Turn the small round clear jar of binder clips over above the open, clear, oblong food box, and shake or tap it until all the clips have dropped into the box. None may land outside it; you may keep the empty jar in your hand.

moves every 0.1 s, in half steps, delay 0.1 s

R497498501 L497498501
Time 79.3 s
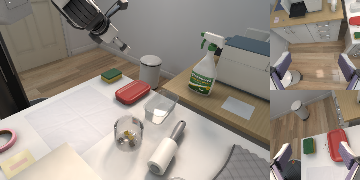C536 R484560405537562569565535433096e407472367 L469501545567565464436525427096e362430566

R496500495501500498500
R493504487502502496500
R487512473503504495500
R482520454505508491500
R477528433508512486500
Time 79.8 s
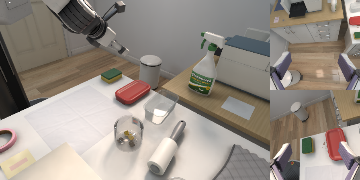C536 R483562401540560569565535432096e405473364 L469501545567565464436525427096e362430566

R474536418510516482500
R473542408508518481500
R473546403506522481500
R474548404502526480500 L498500504
R476548405499530481500
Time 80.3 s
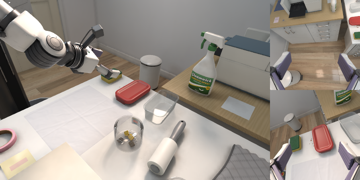C536 R477572379559547565559530425096e392488344 L469501545567565464436525427096e362430566

R481548408495532484500
R484548412494534485500
R491546420491536488500
R496544427488538493500
R502538437485538499500
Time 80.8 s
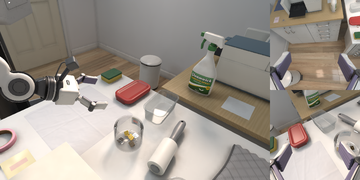C536 R474585357581540543539520410096e379503333 L469501545567565464436525427096e362431566

R506536447483536502500
R512532457483536507500
R518532467481534510500
R520526476482532513500
R521520486486526513500
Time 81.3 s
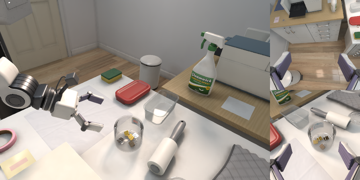C536 R477595344587547512510507401096e384504335 L469501545567565464436526427096e362431566

R517514493489520512500
R512508499493512510500
R505502503495508504500
hold
R499496502
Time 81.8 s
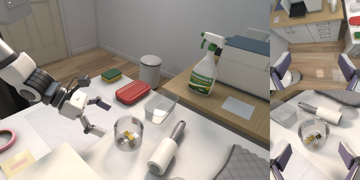C536 R480598343584554497496500400096e394501342 L469501545567565464436525427096e362430566

hold
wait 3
R496494503
R496492503
hold
hold
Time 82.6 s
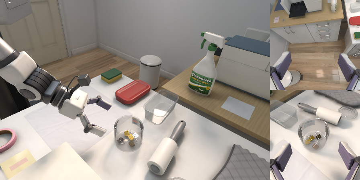C536 R480598343584554497496500400096e394500342 L469501545567565464436525427096e362430566

hold
R505504503
R517512502
R537524504
R550534504
R554536504
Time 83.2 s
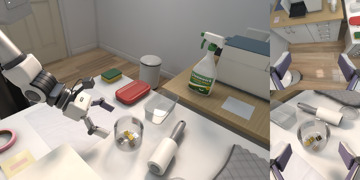C536 R484600343584554497496500400096e401502346 L469501545567565464436526427096e362430566

R550532504
R540526501
R533522502
R527516501
R521510500
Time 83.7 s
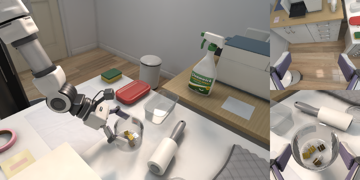C536 R496609343584554497496500400096e415510359 L469501545567565464436526427096e362430566

R511504501
R502500501
hold
hold
hold
R499496502500500500491
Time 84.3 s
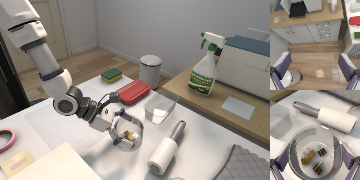C536 R499611343584554497496500400096e418513361 L469501545567565464436525427096e362430566

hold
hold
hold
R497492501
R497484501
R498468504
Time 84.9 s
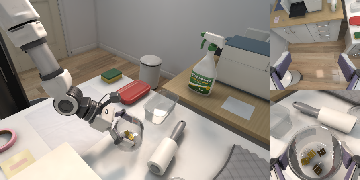C536 R499611343584554497496500400091e418513361 L469501545567565464436525427096e362430566

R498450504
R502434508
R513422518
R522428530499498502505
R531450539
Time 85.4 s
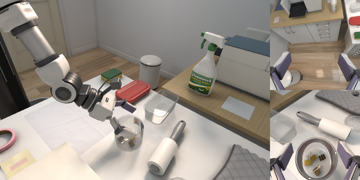C536 R500598344584554497496500400092e414502358 L469501545567565464436525427096e362430566

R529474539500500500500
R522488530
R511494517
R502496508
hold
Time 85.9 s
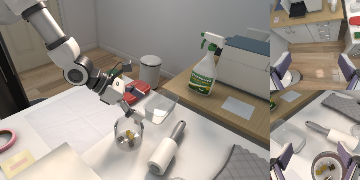C536 R507592352584555497496500400092e417497363 L470501545567565464436525427096e362430566

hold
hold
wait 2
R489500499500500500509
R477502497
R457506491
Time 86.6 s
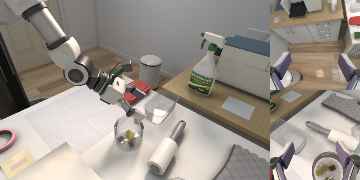C536 R507592352584555497496500400089e417497363 L469501545567565464436525427096e362430566

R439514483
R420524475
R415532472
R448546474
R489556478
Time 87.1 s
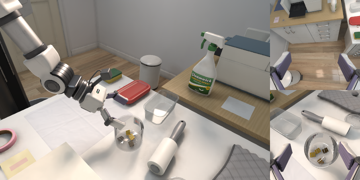C536 R491597347584554497496500400096e407499352 L469501545567565464436525427096e362430566

R524550490
R536536497
R536524501
R530518500
R524512502
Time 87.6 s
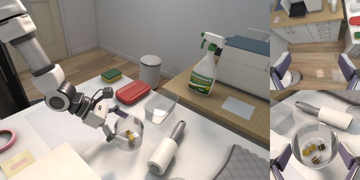C536 R495609344584555497496500400096e414509358 L470501545567565464436525427096e362430566

R520508502
R511504501
hold
hold
hold
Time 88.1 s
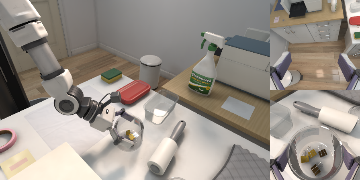C536 R500611344584555497496500400096e418513362 L470501545567565464436525427096e362430566

R497496501498500499491
hold
R499498502
hold
R499494502500500500500
R499486502
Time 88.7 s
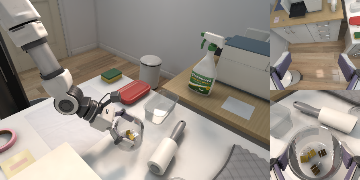C536 R499611343584554497496500400093e418513362 L469501545567565464436525427096e362430566

R499468502
R498450504
R501432510
R511420517
R522426530
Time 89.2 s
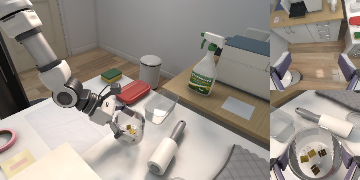C536 R500603344584554497496500400093e415506359 L469501545567565464436525427096e362430566

R531448539
R529474539
R523488528
R511494517
hold
